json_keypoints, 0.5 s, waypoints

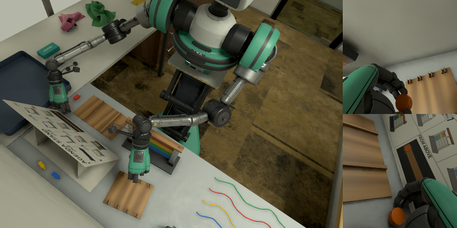R 449 -488 19, 0 0 -100, 70 71 0, 43, tips 15 18 125, 24 76 126, 6 76 125, -10 40 66, -21 39 59. L 588 18 162, 4 5 -100, -89 -45 -6, 22, tips 16 -25 125, 24 -63 125, 7 -62 126, -10 -43 56, -22 -42 51. Base. Camera 786 142 990, -52 -13 -84, -48 87 16
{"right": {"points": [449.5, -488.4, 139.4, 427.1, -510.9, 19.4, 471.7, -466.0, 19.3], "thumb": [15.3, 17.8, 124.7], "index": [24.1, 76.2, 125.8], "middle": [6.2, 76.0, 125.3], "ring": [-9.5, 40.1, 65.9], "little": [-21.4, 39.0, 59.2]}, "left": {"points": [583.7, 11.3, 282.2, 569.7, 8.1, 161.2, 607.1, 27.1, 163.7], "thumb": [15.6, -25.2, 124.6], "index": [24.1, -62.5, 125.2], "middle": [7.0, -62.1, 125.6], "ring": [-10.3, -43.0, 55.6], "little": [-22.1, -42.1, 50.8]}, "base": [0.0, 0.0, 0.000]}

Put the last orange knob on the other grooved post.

{"right": {"points": [449.5, -488.5, 139.4, 434.0, -504.0, 19.4, 464.7, -473.2, 19.4], "thumb": [15.4, 28.3, 124.8], "index": [24.2, 64.0, 125.8], "middle": [6.1, 66.7, 125.3], "ring": [-9.5, 40.2, 65.7], "little": [-21.3, 39.0, 59.2]}, "left": {"points": [583.8, 11.5, 282.2, 576.2, 11.5, 161.6, 600.9, 24.0, 163.2], "thumb": [16.7, -43.2, 120.2], "index": [22.1, -54.6, 122.8], "middle": [6.1, -52.8, 121.7], "ring": [-10.5, -42.8, 55.7], "little": [-21.7, -42.1, 50.9]}}
